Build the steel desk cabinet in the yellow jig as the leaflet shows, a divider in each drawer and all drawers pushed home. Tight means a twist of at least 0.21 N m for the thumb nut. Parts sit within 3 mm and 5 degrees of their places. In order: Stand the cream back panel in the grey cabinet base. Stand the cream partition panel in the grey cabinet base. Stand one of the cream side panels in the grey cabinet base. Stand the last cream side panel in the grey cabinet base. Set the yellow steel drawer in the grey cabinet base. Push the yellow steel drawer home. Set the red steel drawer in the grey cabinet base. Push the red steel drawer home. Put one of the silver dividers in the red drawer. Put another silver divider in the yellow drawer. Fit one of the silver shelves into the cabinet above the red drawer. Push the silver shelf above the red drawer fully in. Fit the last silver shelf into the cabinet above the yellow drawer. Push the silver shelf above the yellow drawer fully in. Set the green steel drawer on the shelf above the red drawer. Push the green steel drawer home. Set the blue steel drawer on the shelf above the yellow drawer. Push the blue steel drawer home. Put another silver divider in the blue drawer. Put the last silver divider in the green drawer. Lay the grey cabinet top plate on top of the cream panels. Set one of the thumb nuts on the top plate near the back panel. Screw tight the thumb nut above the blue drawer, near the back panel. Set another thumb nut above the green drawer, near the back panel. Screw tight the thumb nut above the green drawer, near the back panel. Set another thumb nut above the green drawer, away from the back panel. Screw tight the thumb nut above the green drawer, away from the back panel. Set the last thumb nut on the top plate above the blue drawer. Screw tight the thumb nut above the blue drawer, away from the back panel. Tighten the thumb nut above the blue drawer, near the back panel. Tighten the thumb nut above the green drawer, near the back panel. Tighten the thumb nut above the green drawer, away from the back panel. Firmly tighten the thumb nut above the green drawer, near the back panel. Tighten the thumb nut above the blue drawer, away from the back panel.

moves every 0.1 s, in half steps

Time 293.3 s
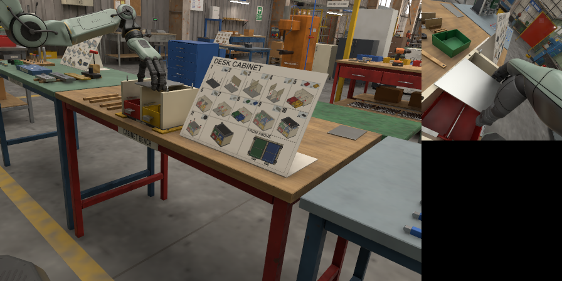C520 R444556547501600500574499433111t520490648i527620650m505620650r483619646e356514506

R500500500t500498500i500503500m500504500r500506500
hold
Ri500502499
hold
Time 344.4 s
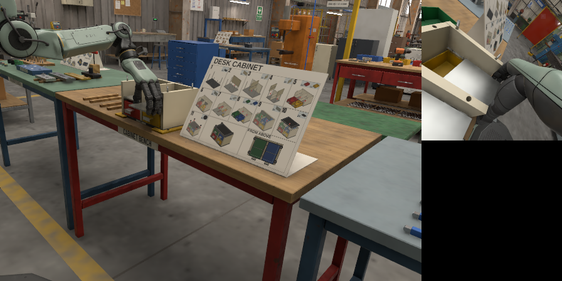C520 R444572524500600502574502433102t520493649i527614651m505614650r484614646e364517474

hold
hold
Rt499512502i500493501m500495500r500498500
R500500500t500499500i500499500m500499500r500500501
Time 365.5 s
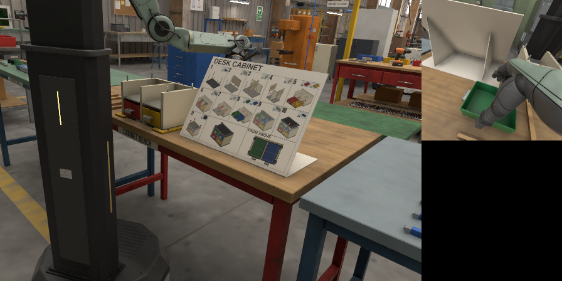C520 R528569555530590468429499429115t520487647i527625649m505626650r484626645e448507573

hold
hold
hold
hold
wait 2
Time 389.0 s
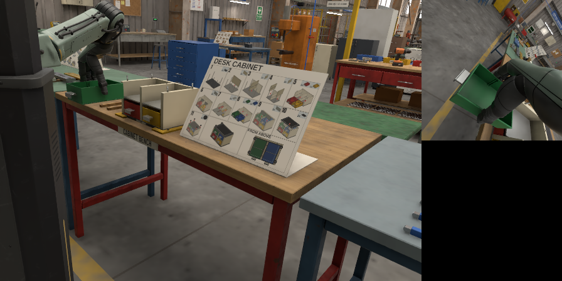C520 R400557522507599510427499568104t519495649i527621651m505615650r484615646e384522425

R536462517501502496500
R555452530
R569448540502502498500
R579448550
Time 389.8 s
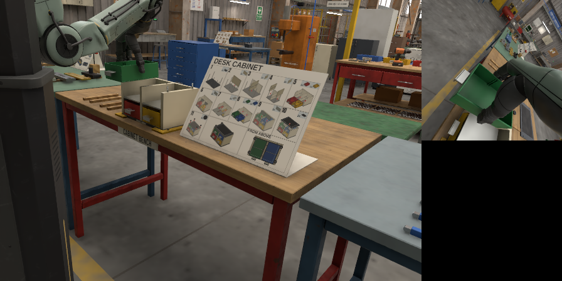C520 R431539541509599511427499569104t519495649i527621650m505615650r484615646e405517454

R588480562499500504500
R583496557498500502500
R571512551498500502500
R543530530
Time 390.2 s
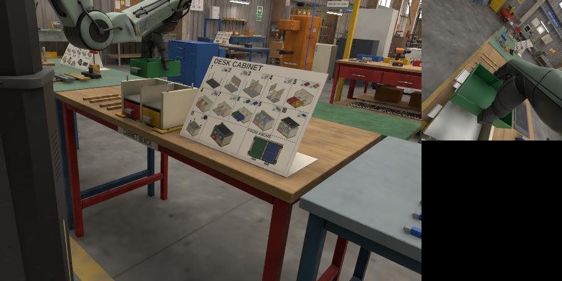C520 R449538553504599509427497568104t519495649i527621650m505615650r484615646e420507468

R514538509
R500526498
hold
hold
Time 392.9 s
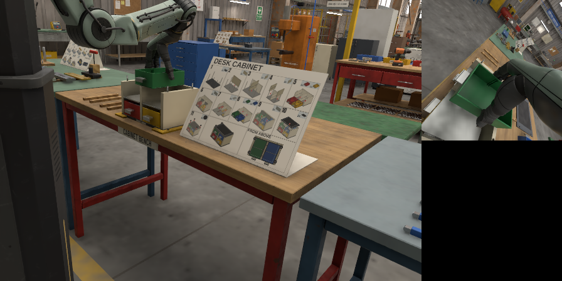C520 R451546554505599510427497568113t518489648i527624650m505618650r484618646e420507468

Rt501497499i500501500m500509500r500508500
R500502500500500502500m500507500
Rr500504499
Ri500502500
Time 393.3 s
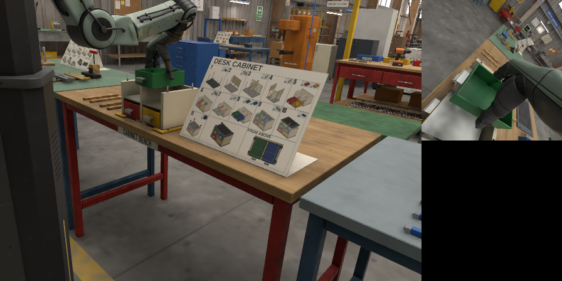C520 R451547555504599510427497568115t520487647i527624649m505625650r484626646e420507468

hold
hold
hold
hold
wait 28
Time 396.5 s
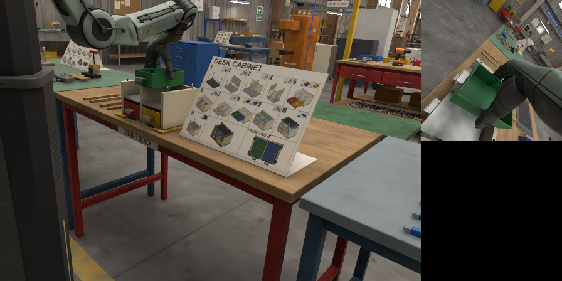C520 R451547554504599510427497568115t520487647i527626649m505625650r484626645e420507468

R495482495
R490468490
R479478478502498498500
R471494467501498496500
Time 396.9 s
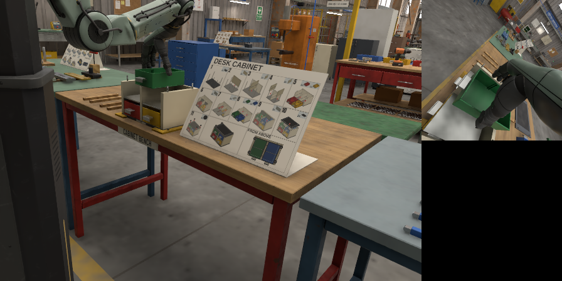C520 R448542551506599511427497568115t520487647i527626649m505625650r484626645e418509466

R466500462
R468506463500500498500
R479520476
R489530488
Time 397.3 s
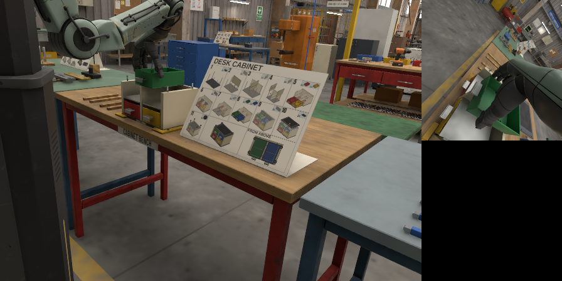C520 R442545544507599511427498568115t520487647i527626649m505625650r484626645e412514459

R495522497
hold
hold
hold
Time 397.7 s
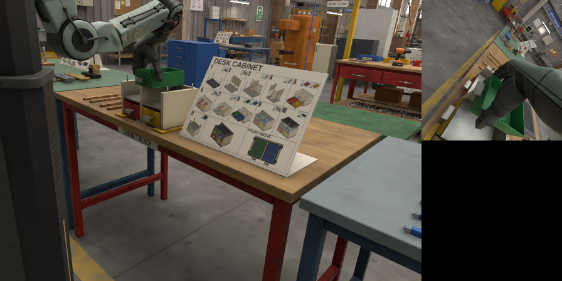C520 R442547544507599511427498568115t520487647i527626649m505625650r484626645e411514458

hold
hold
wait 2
R500500500500500498500
hold
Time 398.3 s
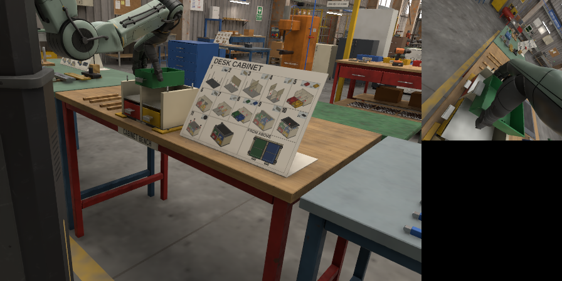C520 R442547544508599510427499568115t520487647i527626649m505625650r484626645e411514458

hold
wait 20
Rt500508501i500493501m500497500r500496500
Rt500510501i500491501m500495500r500494500
Rt500509501i500492501m500495500r500494500
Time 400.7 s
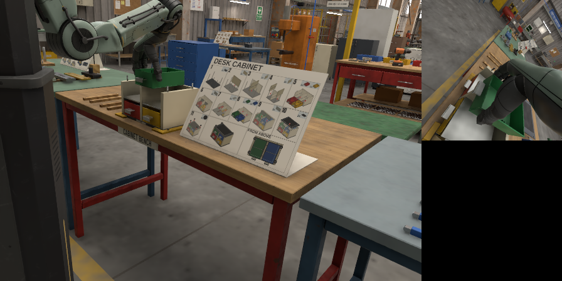C520 R442547544508599510427499568109t520493648i527619650m505623650r484622645e411514458

Rt500502500i500499500m500495500r500494500
Rm500495500r500494500
Rm500495500r500494500
Rm500495500r500499500
Rt500517502i500491502m500497500r500497501
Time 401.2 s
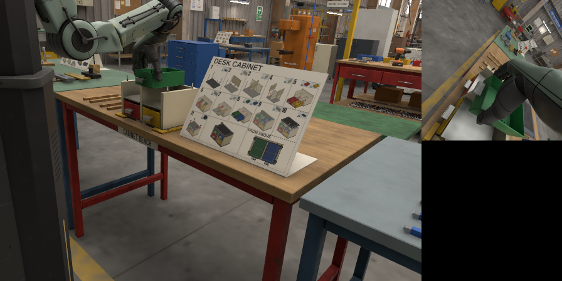C520 R442547544508599510427499568105t520493648i527619649m505616650r484616645e411514458

Rt500534501i500482502m500493500r500495501
Rt501549498i499474502m501488500r500493501
Rt501549497m501487500
hold
Rt501547497
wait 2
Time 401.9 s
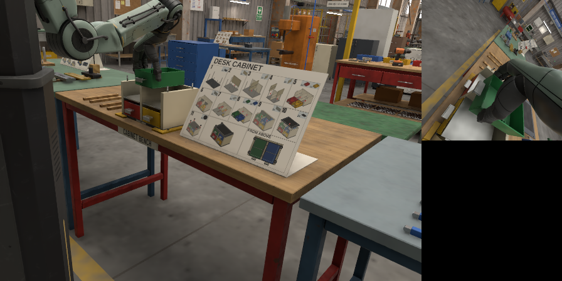C520 R442547544508599510427499568100t520497648i527616650m505616650r483616645e411514458

R500474500
R493450495
R468450480
R437464459502500498500
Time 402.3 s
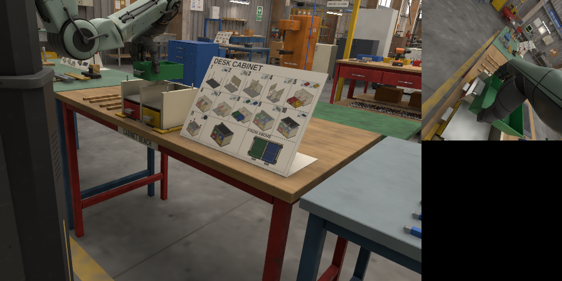C520 R439539542508599510427499568100t521497649i527616650m505616650r483616645e410514458

R416484447503500495500
R407502443
R405514441502500498500
R407520443502500498500
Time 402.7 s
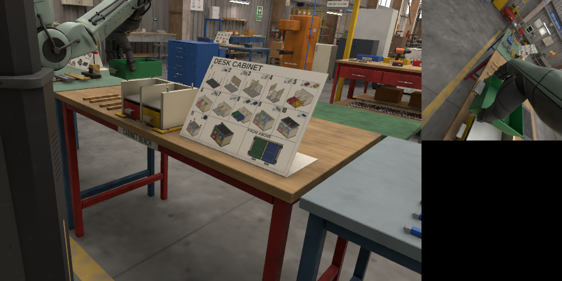C520 R419539530511599512427500568100t521497649i527616650m505616650r483616645e396520443

R410528446
R415534449498500502500
R432550464497500505500
R454562483497498507500t499547497i500474502m500487500r501493501
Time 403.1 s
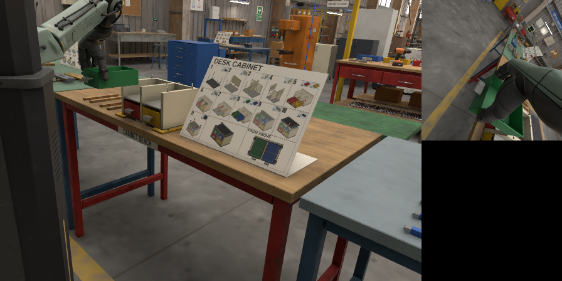C520 R401547520511599511427500568100t521497649i527616650m505616650r483616645e385522426

R484558503
R510542518
R513520516
hold
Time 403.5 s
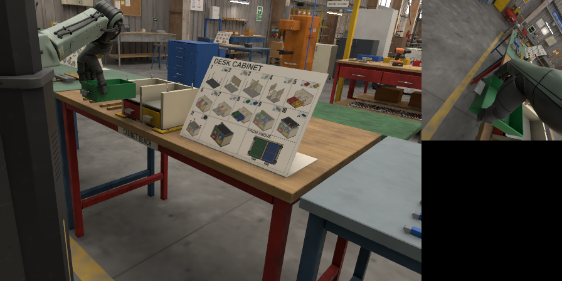C520 R400557522508599510427499568100t520497649i527616650m505616650r484616646e384522425

hold
hold
hold
hold
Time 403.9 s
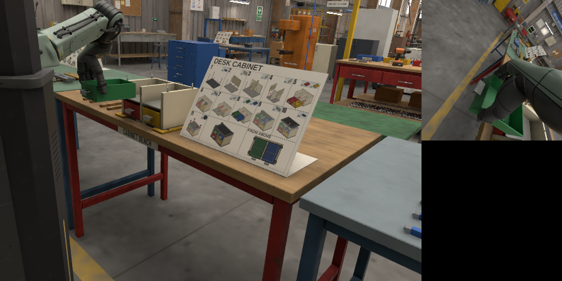C520 R400557522508599510427499568100t520497649i527616650m505616650r484616646e384522425

hold
hold
hold
R500500500
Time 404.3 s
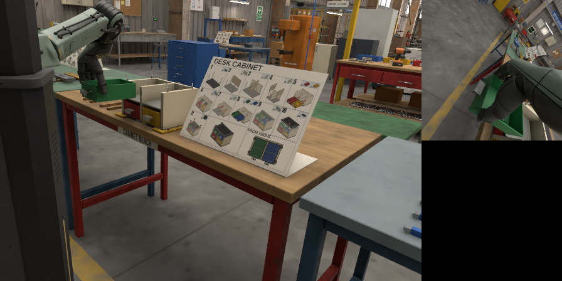C520 R400557522508599510427499568100t520497649i527616650m505616650r484616646e384522425

R502504502
R505506503502500498500
R505508503
R502508502
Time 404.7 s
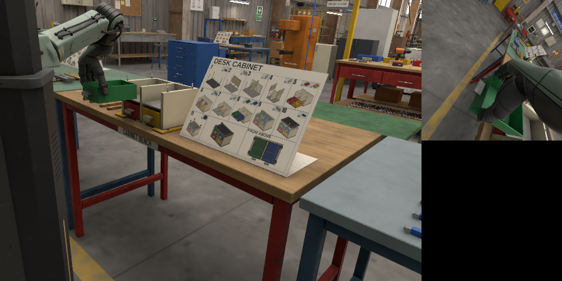C520 R401558522509599510427499568100t520497649i527616650m505616650r484616646e384522425

R502506502504500499500
R505506503
R505508503502500498500
R505504505
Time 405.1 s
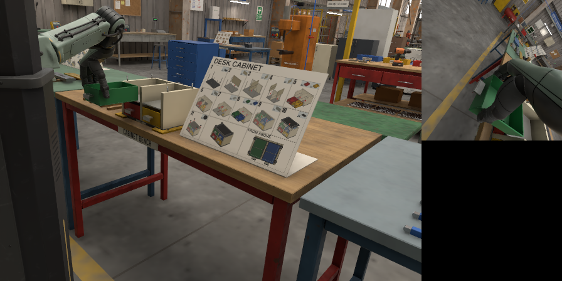C520 R402560523509599512427499568100t520497649i527616650m505616650r484616646e384522425

R505500505
R507498507
R507498507
R505498507
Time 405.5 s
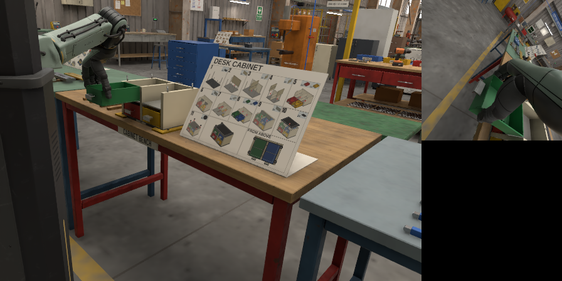C520 R403561525509599512426499568100t520497649i527616650m505616650r484616646e385522426

hold
hold
R500498498
hold
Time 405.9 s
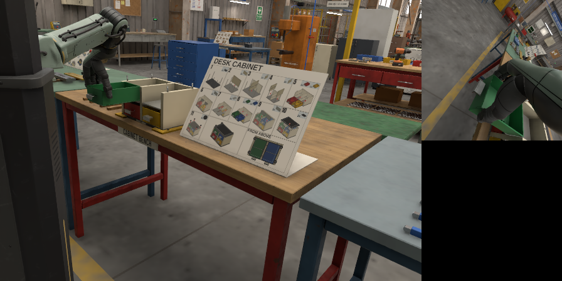C520 R403561525510599512426499568100t520497649i527616650m505616650r484616646e385522427

hold
R513498514
R526498530500498500500
R534500538
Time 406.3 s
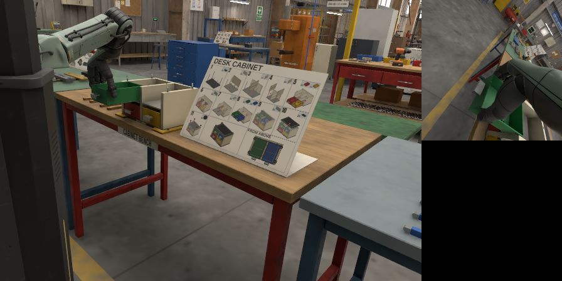C520 R407561529509599512426499567100t520497649i527616650m505616650r484616646e387522431

R536500540t498546497
R536498538
R533496534
R526500530
